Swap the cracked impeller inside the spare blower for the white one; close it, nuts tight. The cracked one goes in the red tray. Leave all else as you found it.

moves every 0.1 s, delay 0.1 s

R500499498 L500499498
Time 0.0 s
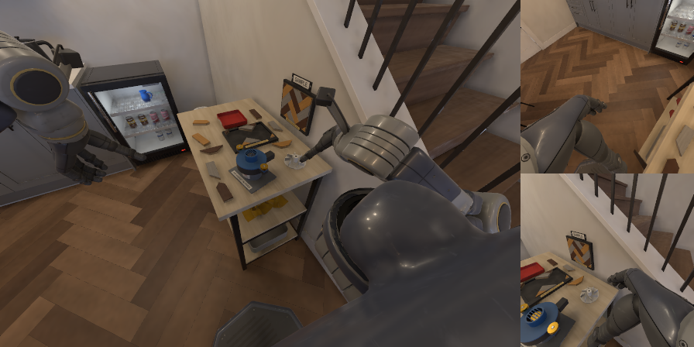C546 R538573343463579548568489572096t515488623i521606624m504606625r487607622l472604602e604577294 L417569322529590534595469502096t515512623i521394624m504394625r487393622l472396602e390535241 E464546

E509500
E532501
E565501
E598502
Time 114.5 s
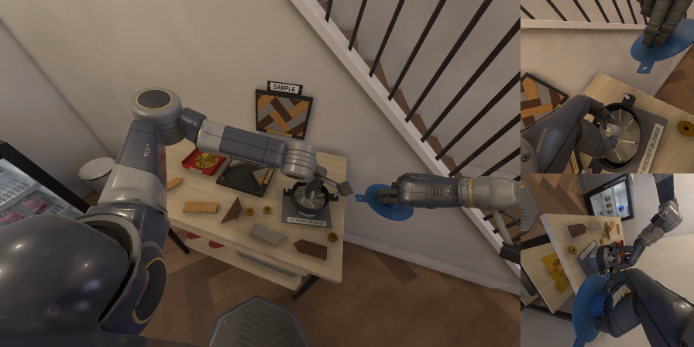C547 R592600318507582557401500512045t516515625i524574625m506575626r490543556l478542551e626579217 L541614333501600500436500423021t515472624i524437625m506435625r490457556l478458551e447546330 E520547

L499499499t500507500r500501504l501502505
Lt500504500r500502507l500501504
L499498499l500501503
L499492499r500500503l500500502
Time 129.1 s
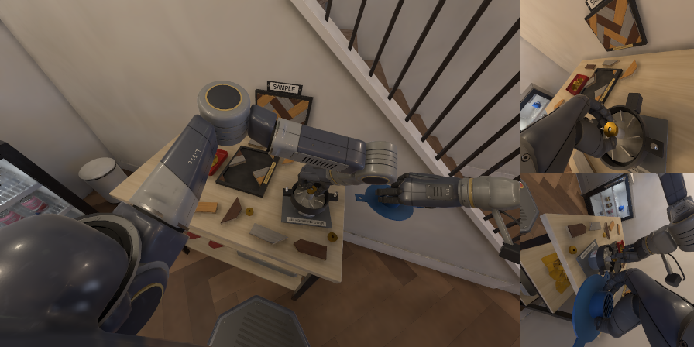C547 R592600318507582557401500512045t515515624i523575625m506575626r490543556l478542551e626579217 L541609333500600501561500421024t514473624i524433625m506436626r490460566l479462559e483542324 E520547

L499500499500513500500t502487497i499506499m500503498r500500497l501500497e493493501
L499499500500531500500i500505499l501499497
L499499500500544500500r500500497
L499499500500551500500t501489497m500504498r500500497l501499498
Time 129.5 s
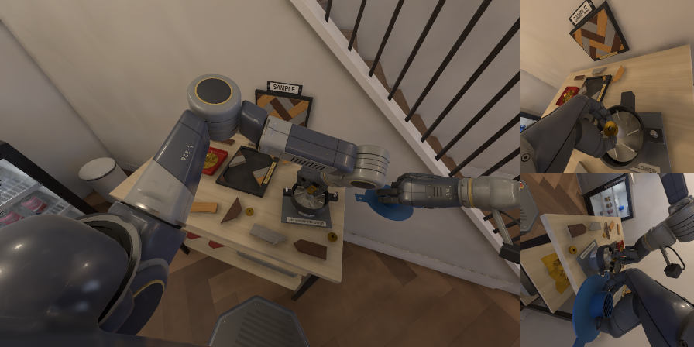C547 R592600318507582557401500512045t515515624i523575625m506575626r490543556l478542551e626579217 L541609333500600500525500403021t515471624i524433625m506435625r490460563l479461556e474539326 E520547

L499499500500555499500i499506498l500500498
L499500500500555499500r500500497l500500498e445500506
L500500499500552500500l500500498
L500499498500548500500t501487497i499506499m500504499r500499497l500499498e455508501
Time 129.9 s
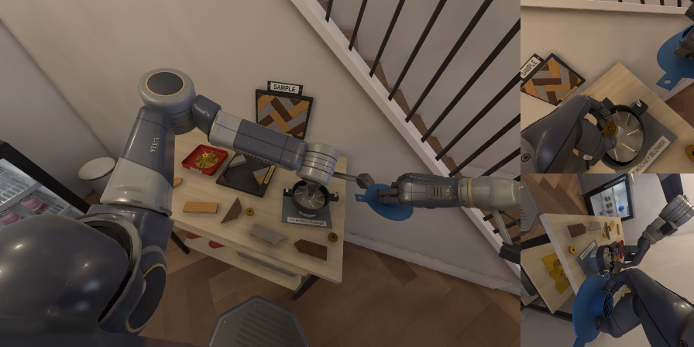C547 R592600318507582557401500512045t515515624i523575625m506575626r490543556l478542551e626579217 L541609333500600500447500415021t514471624i524433625m506436625r490460559l479460554e452539328 E520547

L500500498499544500500i499507499l500499498
L500500498500540500500r500499498
L500500498500538499500i499508498m500506498r500499499l500499499e479517500
L500499498500537499500t503486496l500499499
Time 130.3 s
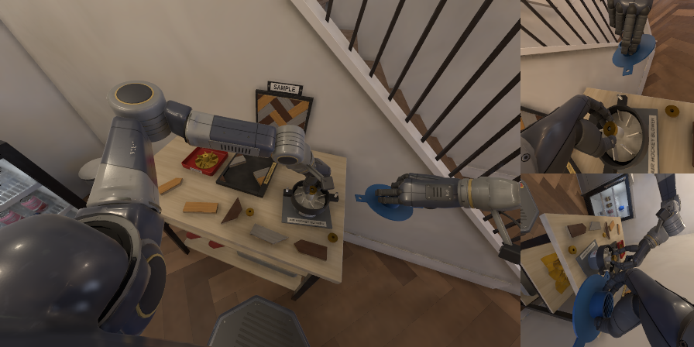C547 R592600318507582557401500512045t515515624i523575625m506575626r490543556l478542551e626579217 L541609333500600500408500461021t513470624i523433625m506435625r490459557l478459552e439544328 E520547

L499499498500537500500r499499499
L499500498500537500500r499499499e500529504
L499500498500538500500r500499499
L499500497501543500500
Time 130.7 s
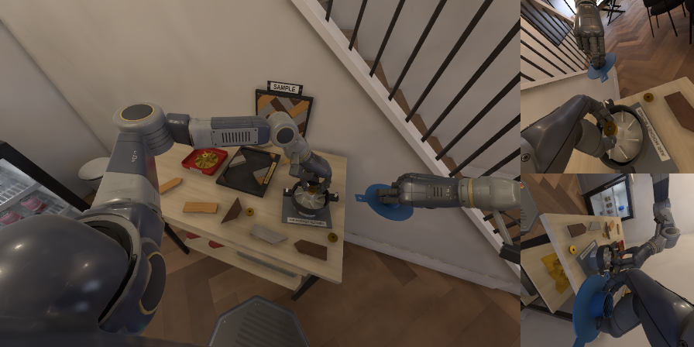C547 R592600318507582557401500512045t515515624i523575625m506575626r490543556l478542551e626579217 L541609333500600500401500515021t514470624i523433625m506435625r490458556l478458551e438557329 E520547

L499500497500548500500e531525505
L499500497500551501500
L499500497501554501500e552506502
L498500497501552501500
